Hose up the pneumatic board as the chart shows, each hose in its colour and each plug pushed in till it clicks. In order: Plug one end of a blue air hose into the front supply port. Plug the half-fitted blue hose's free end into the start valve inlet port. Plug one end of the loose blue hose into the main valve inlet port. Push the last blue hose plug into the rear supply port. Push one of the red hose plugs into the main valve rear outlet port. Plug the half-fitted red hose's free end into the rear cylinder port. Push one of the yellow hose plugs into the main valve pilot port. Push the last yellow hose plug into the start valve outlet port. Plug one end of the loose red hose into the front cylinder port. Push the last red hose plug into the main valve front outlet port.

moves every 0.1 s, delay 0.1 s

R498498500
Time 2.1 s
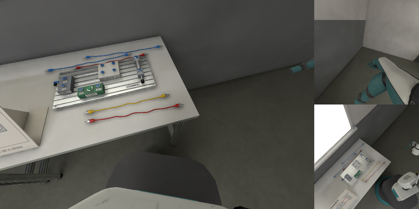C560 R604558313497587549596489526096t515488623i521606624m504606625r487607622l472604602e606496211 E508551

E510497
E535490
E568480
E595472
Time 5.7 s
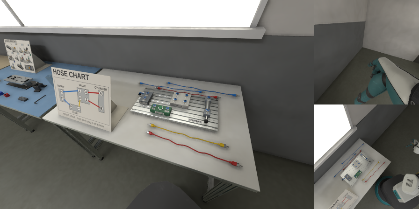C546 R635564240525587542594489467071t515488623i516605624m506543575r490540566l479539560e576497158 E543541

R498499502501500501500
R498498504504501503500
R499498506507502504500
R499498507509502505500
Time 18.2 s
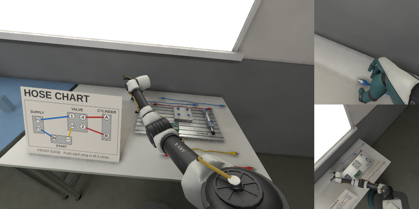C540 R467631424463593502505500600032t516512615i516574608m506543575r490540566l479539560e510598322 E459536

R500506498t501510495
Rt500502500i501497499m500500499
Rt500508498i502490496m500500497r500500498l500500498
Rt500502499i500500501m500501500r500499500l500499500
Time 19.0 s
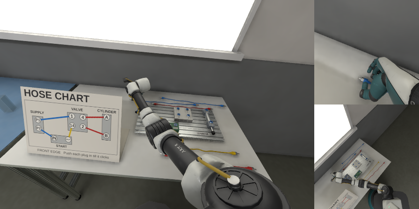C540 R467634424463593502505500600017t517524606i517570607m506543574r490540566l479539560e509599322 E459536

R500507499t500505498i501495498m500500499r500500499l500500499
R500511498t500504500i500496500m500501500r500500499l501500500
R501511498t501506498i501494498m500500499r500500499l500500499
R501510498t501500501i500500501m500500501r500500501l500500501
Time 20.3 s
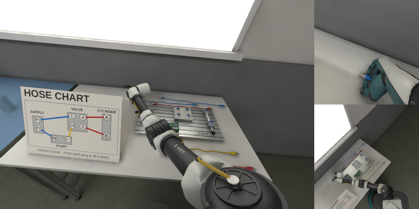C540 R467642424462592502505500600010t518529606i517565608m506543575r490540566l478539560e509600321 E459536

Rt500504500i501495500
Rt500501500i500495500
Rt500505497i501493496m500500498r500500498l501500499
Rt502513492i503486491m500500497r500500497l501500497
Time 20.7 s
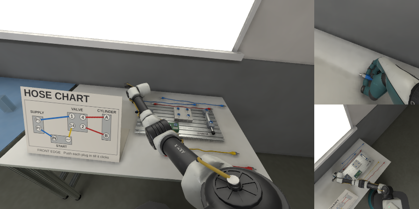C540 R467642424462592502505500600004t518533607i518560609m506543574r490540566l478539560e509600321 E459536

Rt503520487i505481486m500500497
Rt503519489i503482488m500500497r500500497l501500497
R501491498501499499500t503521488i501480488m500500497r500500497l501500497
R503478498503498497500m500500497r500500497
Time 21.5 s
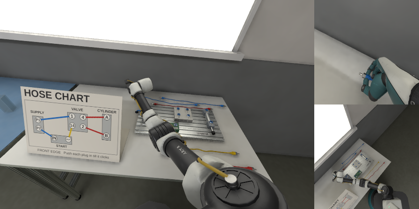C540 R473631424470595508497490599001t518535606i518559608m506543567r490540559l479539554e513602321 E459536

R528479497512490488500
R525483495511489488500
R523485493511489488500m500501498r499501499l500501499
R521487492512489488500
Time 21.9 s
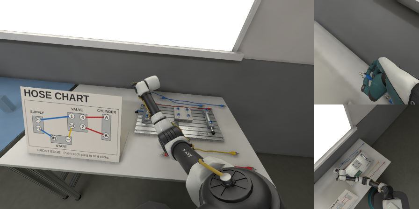C540 R484623423484597520479477595001t518535606i518559608m507544564r491541558l479540552e523607319 E459536

R519488491512489487500
R517488490511489487500r500501499l500501499
R516489489510489488500
R514490488510489488500
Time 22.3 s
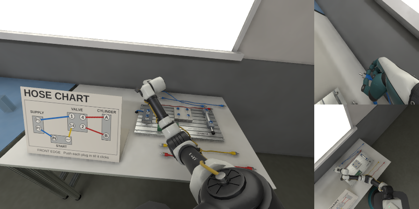C540 R492619421497594534461468586001t518535606i518559608m506544563r490542556l478542551e532612316 E459536

R513490487511489488500
R512489486511489488500
R510490485510489487500
R508490484510489487500
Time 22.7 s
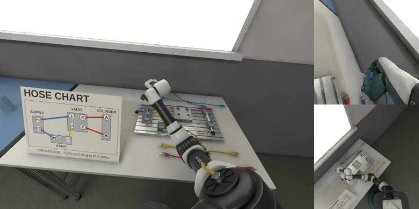C540 R498615416506588548442464573001t518535606i518559608m506544563r490542556l478542551e542615313 E459536

R506491483510488488500
R505491481510488488500
R504492480510488488500
R503493480510488488500
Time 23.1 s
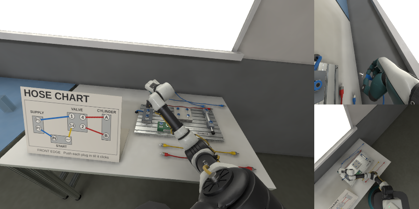C540 R500612410512578561425467558001t518535606i518559608m506544563r490542556l478542551e552616309 E459536

R502493479510488488500
R500494478510488488500
R498495476511487488500
R497496475510487489500
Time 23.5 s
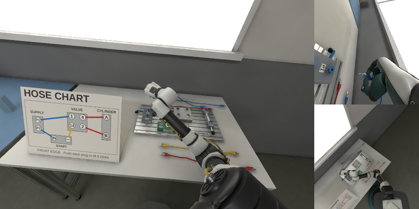C540 R501610404513568572413473542001t518535606i518559608m506544563r490542556l478542551e562616305 E459536

R496497473510487489500
R495499472510487489500
R494502470510488490500
R493504471509489491500
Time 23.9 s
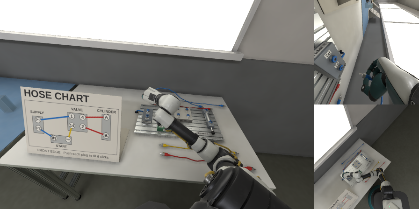C540 R499609394509555583404483522001t518535606i518559608m506544563r490542556l478542551e572614300 E459536

R493507471508489492500
R492509473507490493500
R493511477506491494500
R494512482505492495500
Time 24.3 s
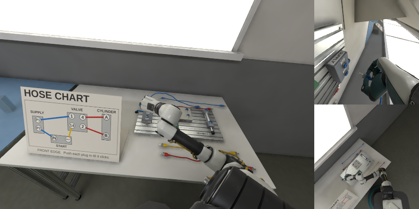C540 R496612382501543590400493504001t518535606i518559608m506544563r490542556l478542551e578615293 E459536

R496512487504494495500
R498513493504495496500
R499510497
R500506499501498499500
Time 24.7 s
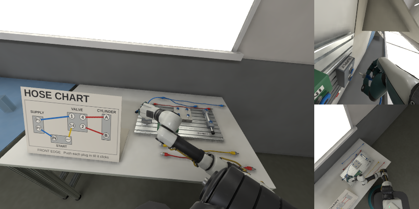C540 R495618378496538593400500496001t518535606i518559608m506544563r490542556l478542551e579618287 E459536

hold
hold
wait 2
R498498499
R498499499
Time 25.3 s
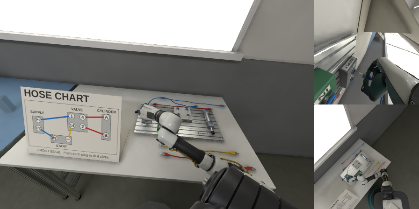C540 R495619378495537593400500495001t518535606i518559608m506544563r490542556l478542551e580618287 E459536

R498499499
hold
hold
hold
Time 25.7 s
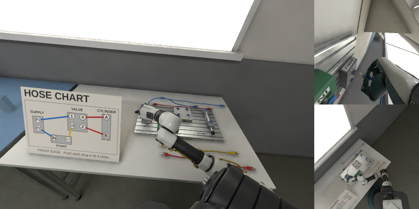C540 R494619378495537593400500495001t518535606i518559608m506544563r490542556l478542551e579618286 E459536

R499501500502500501500t502522485i505478484m500501500r500501500
R500504499504500502500
R501506498504500502500t503523484
R501505498503500501500t503523485i505477483
R500504499502500501500
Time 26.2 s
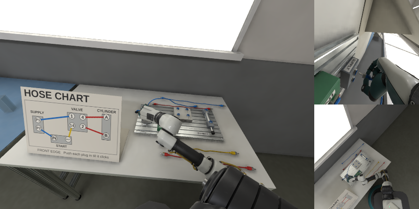C540 R495620378494534594400498495002t518535606i518559608m506545563r490543556l478542551e579620284 E459536

R499503499
R499504499
R499505500
R500506500
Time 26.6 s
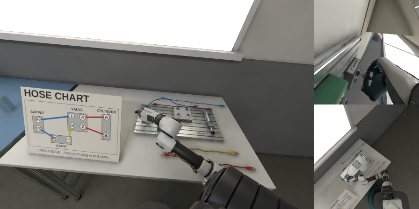C540 R495622378494532595400497495002t518535606i519559608m506545563r490543556l478542551e578621282 E459536

R500508500
R500509500
R500509501
R501509501
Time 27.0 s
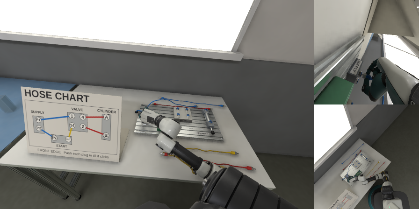C540 R495624378494532595400497494002t517535606i519559608m506545563r490543556l478542551e577622281 E459536

R502511501
R503512501
R503513502
R503514502
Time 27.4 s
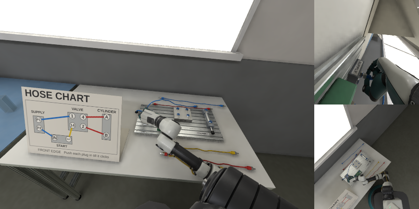C540 R495625379493531595400496494001t515536605i518559608m506545563r490543556l478542551e577622281 E459536

R503514502
hold
hold
hold
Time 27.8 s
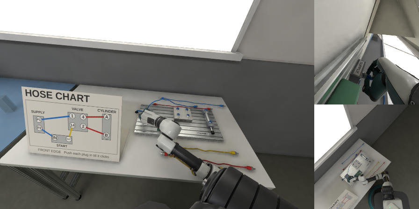C540 R495626379493531595400496494001t515536605i518559608m506545563r490543556l478542551e577623280 E459536

R501504501t504517490i504481488
R499498500t501506497i501493497
R498496500t500499500i500501500
R499497500t500497500i500503500
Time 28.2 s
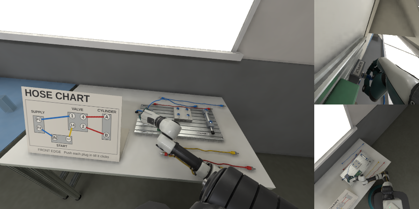C540 R495626378494532594400496494002t516535605i518559608m506545563r490543556l478542551e577622280 E459536

Rt499495500i499504500
Rt500491501i499508500m500499505r500499502l500498504
Ri499508500m500498507r500498506l500499503
Rt501496501i499504500m500498507r500499505l501498506
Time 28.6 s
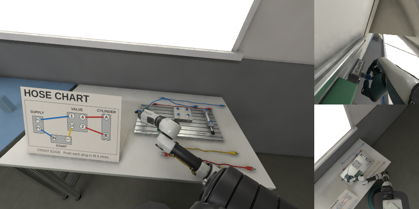C540 R495625378494532594400497495010t515529606i518564608m506545564r490542557l478541551e577623280 E459536

Rm500500506
R499497498t500494500i499505500m500500505r500500502l500500503
R500487491500501500500t499486507i498516510r500500502l500500502
R501475485499502500500t499483514i498519517r500500502l500500502
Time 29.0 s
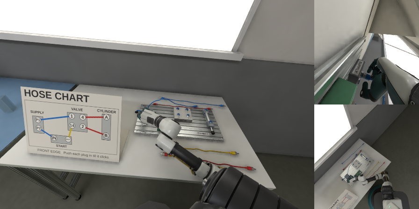C540 R495625378494532594400497495017t516524607i517570608m506544573r490541562l479540557e577623280 E459536

R502461488498504501500t500484516r500500502
R503452499496506502500t501489510r500500502
R504447514495510504500i500503502
R505448524493512505500t500498501r500499501
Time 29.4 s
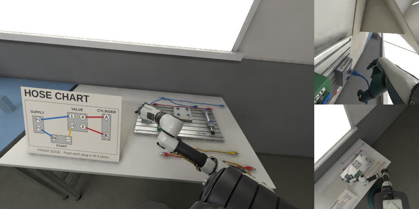C540 R496612375498535594400496500047t516504623i515589625m506543574r490541565l478540559e582616287 E459536

R505455529492514505500t499499500r500499501
R506463529492514505500
R505475527492514505500t499500500
R505484525493512504500
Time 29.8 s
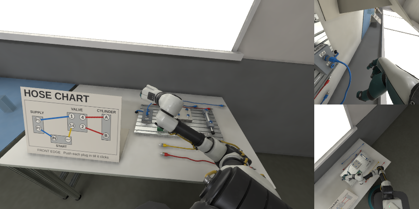C540 R499595385511545588402489518051t515502624i515592626m506543574r490540566l478540559e577610302 E459536

R503493520494510503500
R503498515496508503500
R501500507498505502500
hold
